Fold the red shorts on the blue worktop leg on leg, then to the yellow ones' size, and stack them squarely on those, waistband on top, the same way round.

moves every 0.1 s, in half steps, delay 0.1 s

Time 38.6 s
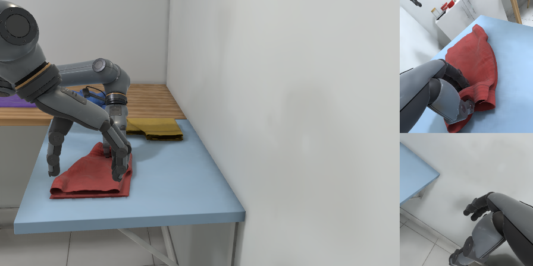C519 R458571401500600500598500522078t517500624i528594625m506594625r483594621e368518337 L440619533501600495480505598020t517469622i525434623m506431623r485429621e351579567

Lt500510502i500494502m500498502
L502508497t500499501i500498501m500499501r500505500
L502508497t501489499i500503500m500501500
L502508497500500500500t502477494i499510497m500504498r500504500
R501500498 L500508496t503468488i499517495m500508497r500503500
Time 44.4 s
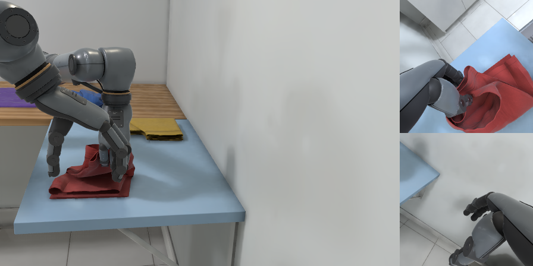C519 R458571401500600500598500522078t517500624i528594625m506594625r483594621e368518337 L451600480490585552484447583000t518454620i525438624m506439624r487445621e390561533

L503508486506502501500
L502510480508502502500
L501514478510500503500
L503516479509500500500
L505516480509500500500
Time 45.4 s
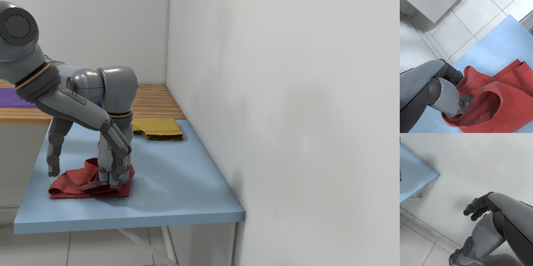C519 R458571401500600500598500522078t517500624i528594625m506594625r483594621e368518337 L453607471488577563486436576000t518454620i525438624m506439624r487445621e394560520

L501516489e504492484
L501512494502500501500e505486491
L501506498502500501500
hold
hold
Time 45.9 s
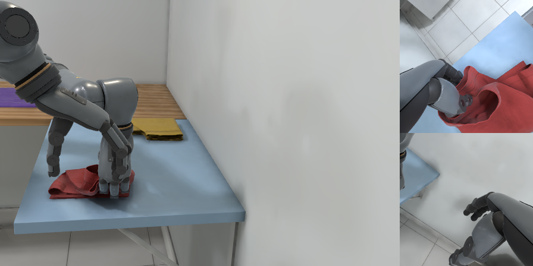C519 R458571401500600500598500522078t517500624i528594625m506594625r483594621e368518337 L453611469487574566487433573000t518454620i525438624m506439624r487445621e395558516

L499498502
hold
hold
L499500497t502483491i499517494m500508496r500498500
L500500496499500497500t500500499i499507498m500503499r500495500
L500500496t499515503i500498500m500497500r499491500
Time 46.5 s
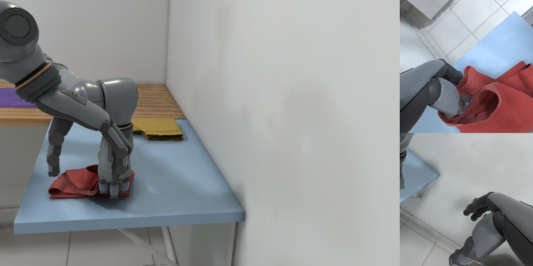C519 R458571401500600500598500522078t517500624i528594625m506594625r483594621e368518337 L453611469487574566487433573000t518454620i525438624m506439624r487444621e395558516

L499502497t499514503i500499500m500499500r500495500
L500502496t499518503i501493501m500494501r499494500
L502500497497500501500t500508501i500497500m500498500r500498500
L502500497t500506500i500495500m500495500r500495500
L499500497t500501500i500499500m500498500r500498500
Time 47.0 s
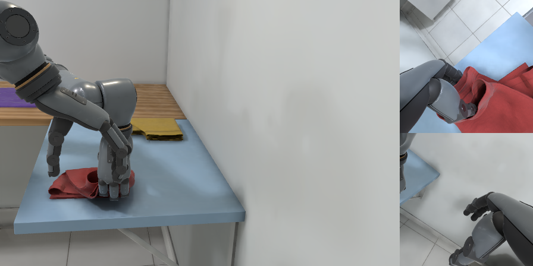C519 R458571401500600500598500522078t517500624i528594625m506594625r483594621e368518337 L454611468488575565486434574022t517473624i525434625m506435625r486435621e395559515

L500500496t500504500i500496500m500495500r500495500
L501500498498500499500t500502500i500498500m500497500r500497500
L501500498t500504500i500495500m500495500r500495500
L499500497t500502500i500498500m500498500r500498500
L500500496498500499500t500505500i500495500m500496500r500495500
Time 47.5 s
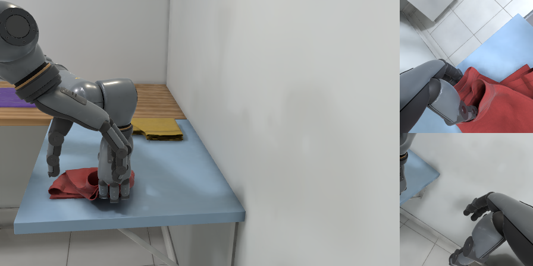C519 R458571401500600500598500522078t517500624i528594625m506594625r483594621e368518337 L454611467488576564486435575030t517476624i526430625m506429625r485430621e395559515

L501500494t500502500i500498500m500498500r500498500
L501500489496500500500t500504500i500497500m500497500r500497500
L502498485494500499500t500502500
L504498481494500499500t500502500i500498500m500498500
L504500481494502499500t500502500r500498499
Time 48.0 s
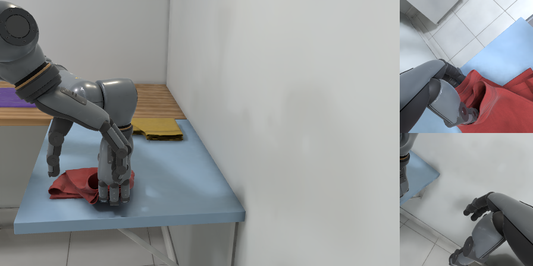C519 R458571401500600500598500522078t517500624i528594625m506594625r483594621e368518337 L454611464488578562485437577039t517481624i526425625m506425625r485425621e395559514

L504500481492502498500i500499500m500499500
L504498481492500498500i500499500m500499500
L504498481494500499500r500499500
L504498481494500499500
L504498481491500500500
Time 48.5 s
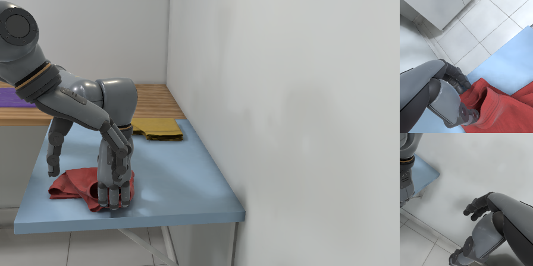C519 R458571401500600500598500522078t517500624i528594625m506594625r483594621e368518337 L455611459490582557485442580043t517483624i526424625m506423625r485423621e395559512

L504496481489500499500
L504496481488500498500
L504496481488500498500
L505496482488500498500
L504498481490500497500
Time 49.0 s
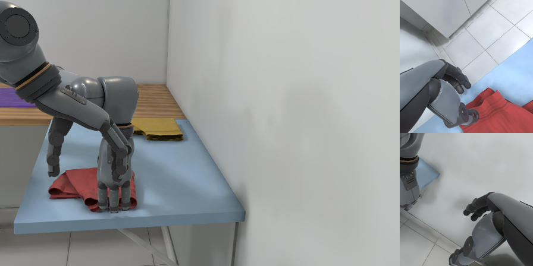C519 R458571401500600500598500522078t517500624i528594625m506594625r483594621e368518337 L456610453491587548484451586043t517483624i526423625m506423625r485423621e395560511

L504498481489500499500
L504496481489500499500
L502498488492500498500
hold
hold
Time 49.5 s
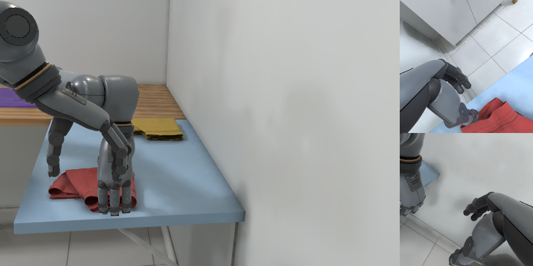C519 R458571401500600500598500522078t517500624i528594625m506594625r483594621e368518337 L458610448493591540483459590043t517483624i526423625m506423625r485423621e394561510

hold
L499496502500498500500
L499492502498496499500t500501500
L499490502496494500500
L500488504496492500500i500499500m500499500r500499500
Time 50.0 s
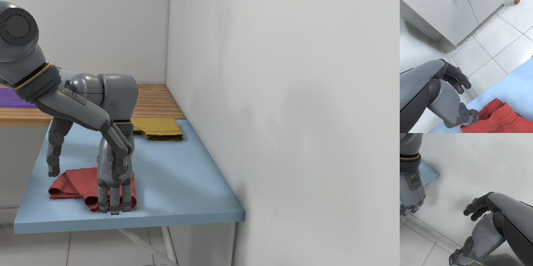C519 R458571401500600500598500522078t517500624i528594625m506594625r483594621e368518337 L457609449493592539481460590043t517483624i526423625m506423625r485423621e394561511

L499484506494490499500
L498478508494488499500t500501500i500499500m500499500
L498476508492486498500i500499500
L497474510490482497500t500502500i500499500m500499500r500499500
L497474510490480497500i500499500e495500534
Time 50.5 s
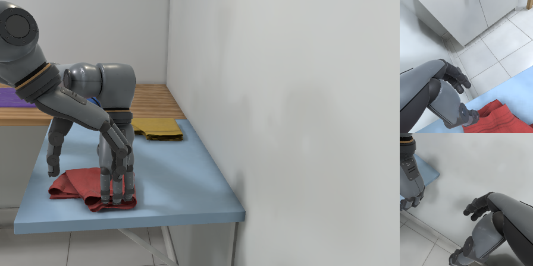C519 R458571401500600500598500522078t517500624i528594625m506594625r483594621e368518337 L457605450490594533472465590045t516484624i526422625m506422625r485422621e394562516

L498474512490478497500i500499500m500499500r500499500
L497480514492474498500i500499500m500499500
L494486515492472498500t500501500i500499500m500499500r500499500
L493486517493470496500i500499500m500499500
L494488519494468494500t500501500i500499500m500499500r500498500
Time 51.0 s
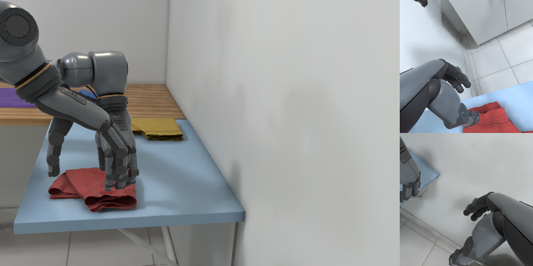C519 R458571401500600500598500522078t517500624i528594625m506594625r483594621e368518337 L456598453487597521449475582048t516486624i526421625m506421625r485421621e392564525

L495490520496466495500i500499500
L494490519495466497500t500501500i500499500m500499500
L494490519495468497500i500499500
L493492521497466496500t501501500i500499500m500499500
L493492521497466496500
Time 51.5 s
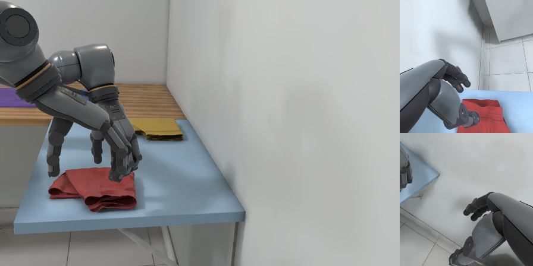C519 R458571401500600500598500522078t517500624i528594625m506594625r483594621e368518337 L454596458485598512425481563050t516487624i527420625m506420625r484419621e388567533

L494494524497466496500t500501500i500499500m500499500r500499500
L494496524497466496500t500501500
L494496524497464496500t500501500i500499500
L493496521499466497500
L493496521501466498500t500501500m500499500
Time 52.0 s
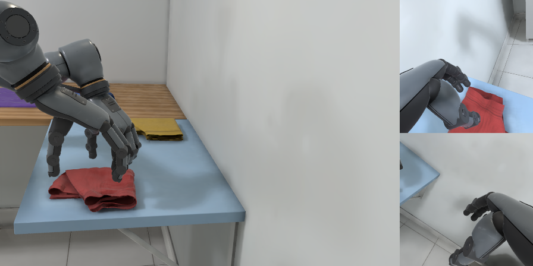C519 R458571401500600500598500522078t517500624i528594625m506594625r483594621e368518337 L452594464486599505408485536052t517488624i527419625m506419625r484419621e384571539

L493498521500466500500
L494500519498466499500i500499500r500499500
L494500519501466498500
L493500521501466498500t500501500e497500505
L493500521500466500500
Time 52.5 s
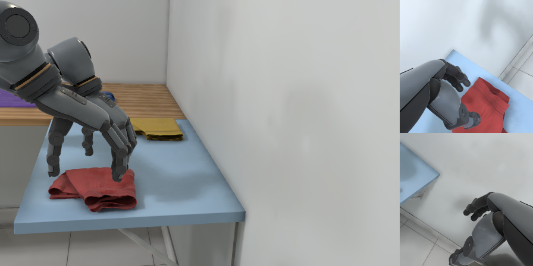C519 R458571401500600500598500522078t517500624i528594625m506594625r483594621e368518337 L451594470487599501401487505054t517488624i527418625m506418625r484418621e382573540

L495500522500466500500m500499500
L493500521500466500500
L493500521501466498500
L493502521500466500500
L494502519500466500500t500501500i500499500r500499500
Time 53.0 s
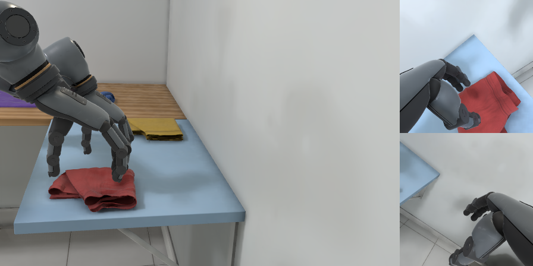C519 R458571401500600500598500522078t517500624i528594625m506594625r483594621e368518337 L449594475488599496405487473055t517489624i527418625m506417625r484418621e382574540

L494502519502466501500e503490502
L494502519502466501500e508474511
L493500521501466498500e507474513
L494502519500466500500m500499500e506478510
L494502519500466500500e507474508
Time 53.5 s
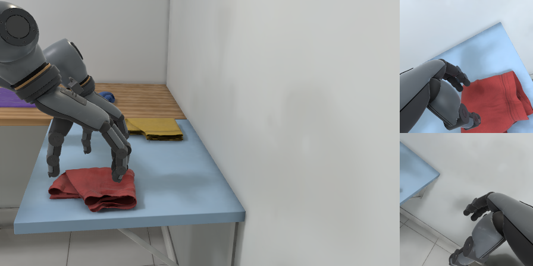C519 R458571401500600500598500522078t517500624i528594625m506594625r483594621e368518337 L447595481490599493418488444056t517490624i527417625m506417625r484417621e382571542

L494502519500466500500e506476506
L493500517500466500500e507476504
L494502515500466500500e509468505
L496504516500466500500e510458508
L496504516501466503500e510452508
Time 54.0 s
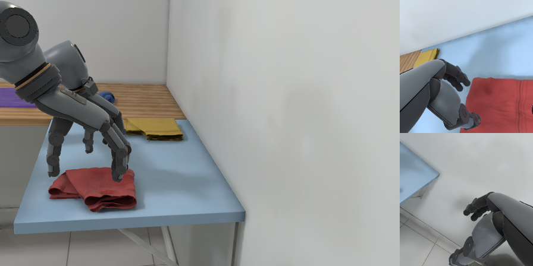C519 R458571401500600500598500522078t517500624i528594625m506594625r483594621e368518337 L446595485493599490441488420057t517490624i527417625m506416625r484417621e384564544

L496506516502466501500e509454505
L494508515500466500500e507460504
L494510515500466500500e506466501
L495510513500466500500e505472498
L496512511500468500500e504480497
